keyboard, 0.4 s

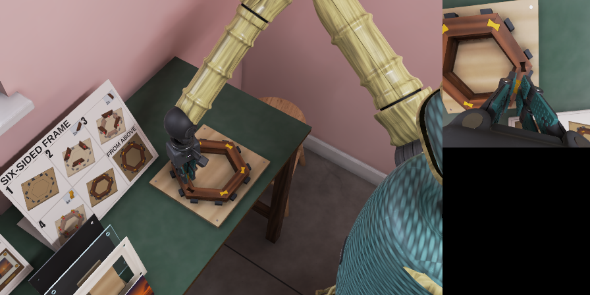R -104 1233 813, -1 100 0, -85 0 -53, 13. Base. Camera 1314, 0 81 59, 100 0 0

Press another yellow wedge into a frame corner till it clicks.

> d14 f13 s28 q19 x13
